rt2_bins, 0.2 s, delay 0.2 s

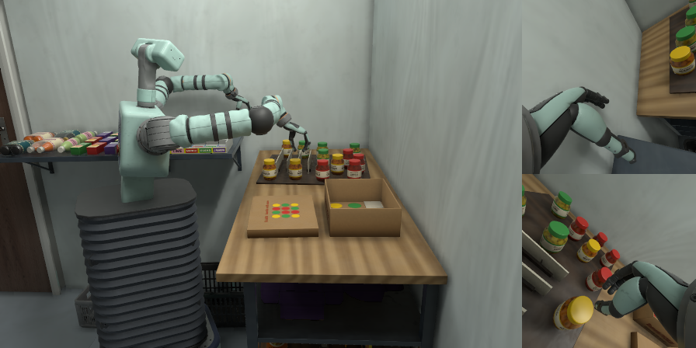R 610 -97 134, 2 -2 -100, 85 -53 3, 22, tips 13 22 104, 18 57 105, 3 57 105. L 545 414 193, 0 0 -100, -94 -33 0, 81, tips 13 10 103, 18 -89 104, 3 -90 105. Base. Camera -49 -1532 546, 31 90 -31, 94 -34 -4

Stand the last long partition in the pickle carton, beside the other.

0 124 165 128 128 128 129 186 128 128 128 128 128 128 128 128 128 128 128 128 128 128 128 0 128 128 128 128 128 128 128 128 128 128 128 128
